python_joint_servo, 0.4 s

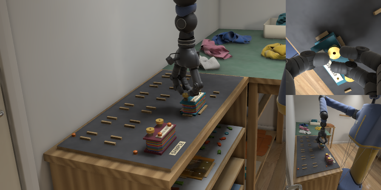R joints 106 26 -119 125 -64 -1 -151, 575 -65 83, 0 0 -100, 92 -39 0, 8, tips 0 -18 159, 15 20 160, -15 5 158. Torso joints 699. Base. Camera -189 1099 617, 60 -72 -36, -78 -62 -6
arm.servo_j([1.849, 0.446, -2.076, 2.189, -1.116, -0.011, -2.637])
arm.gripper.move(0.008)
arm.move_thumb(0.000, -0.018, 0.159)
arm.move_index(0.015, 0.020, 0.160)
arm.move_middle(-0.015, 0.005, 0.158)
torso.move(0.699)
base.move(0.000, 0.000, 0.000)

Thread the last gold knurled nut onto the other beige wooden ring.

arm.servo_j([1.813, 0.449, -2.029, 2.191, -1.166, -0.025, -1.841])
arm.gripper.move(0.000)
arm.move_thumb(0.000, -0.013, 0.156)
arm.move_index(0.015, 0.013, 0.157)
arm.move_middle(-0.015, 0.005, 0.157)
